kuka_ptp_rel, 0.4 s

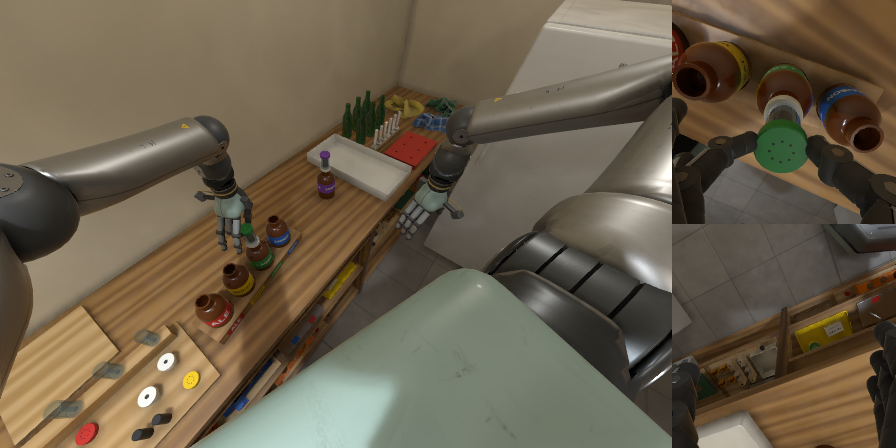R joints -13 111 -14 118 -57 5 29, 361 -503 1097, 0 -1 -100, 0 100 -1, 126, tips 0 -75 145, 23 74 147, 0 74 147, -23 74 147. L joints 97 -7 -118 53 -71 23 -72, 619 -25 1101, -1 2 -100, 71 -70 -2, 33, tips 0 25 143, 23 -78 145, 0 -26 145, -23 -77 145. Torso joints 938. Base. Camera 119 -43 1657, 52 -32 -79, -52 -85 0

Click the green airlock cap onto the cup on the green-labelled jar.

R: PTP_REL {A1 -0.11, A2 -0.01, A3 0.12, A4 -0.04, A5 -0.02, A6 0.01, A7 0.01}
L: PTP_REL {A1 -0.02, A2 -0.04, A3 -0.05, A4 -0.10, A5 0.01, A6 0.06, A7 -0.05}
L: GRIP(33.7)
L: SET_thumb({thumb_x 0.0, thumb_y 41.8, thumb_z 22.8})
L: SET_middle({middle_x 0.0, middle_y -59.1, middle_z 44.4})
